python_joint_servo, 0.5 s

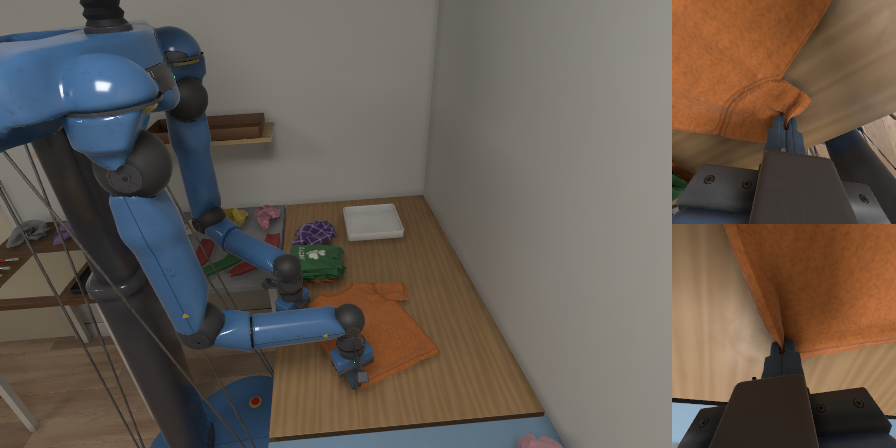R joints -3 -2 88 0 -83 -105, 425 -197 16, 4 1 -100, 95 30 4, 5. L joints -45 -10 97 -3 -88 -3, 289 21 25, 2 5 -100, -74 -67 -4, 5. Torso joints 761. Camera 326 -835 895, 10 84 -53, 99 -14 -5
right.servo_j([-0.048, -0.039, 1.533, 0.007, -1.456, -1.831])
right.gripper.move(0.005)
left.servo_j([-0.782, -0.172, 1.692, -0.044, -1.541, -0.048])
left.gripper.move(0.005)
torso.move(0.761)

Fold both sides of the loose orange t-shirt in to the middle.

right.servo_j([-0.059, 0.008, 1.527, -0.006, -1.555, -1.818])
right.gripper.move(0.000)
left.servo_j([-0.676, -0.138, 1.766, 0.003, -1.675, -0.319])
left.gripper.move(0.000)
